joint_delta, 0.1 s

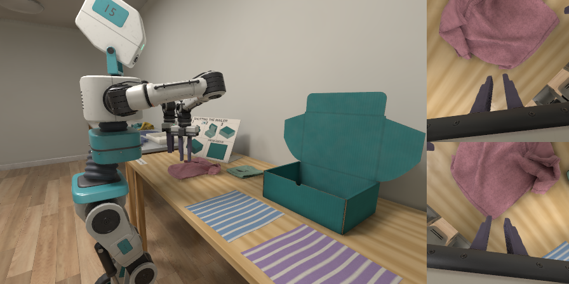R joints 102 26 -109 118 -87 74 48, 349 -75 106, -1 -1 -100, 67 -74 0, 29. L joints 107 37 -116 123 -86 70 40, 355 138 105, 0 0 -100, -68 -73 0, 24. Torso joints 374. Base. Camera -98 -1043 405, 52 83 -20, 84 -54 0

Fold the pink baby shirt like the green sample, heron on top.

R463477474506447475516500 L458486478511437469508500 B500500500
